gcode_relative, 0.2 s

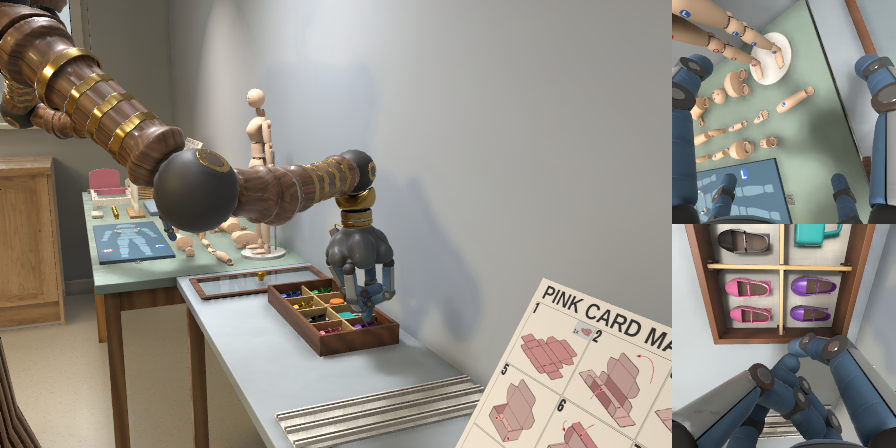R 685 -222 74, 6 -3 -100, 77 -63 7, 0, tips 0 35 114, 20 0 179, 1 -8 137, 11 -1 159. L 447 467 180, 52 35 -78, 45 -89 -10, 195, tips 0 110 179, 110 0 179, 0 -110 179, -110 0 179. Base. Camera 278 -1301 500, 30 93 -21, 95 -31 0

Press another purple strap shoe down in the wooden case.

T1 G91 G1 X-10.5 Y7.8 Z-2.6 A-4.7 B3.9 C15.1 S0.0
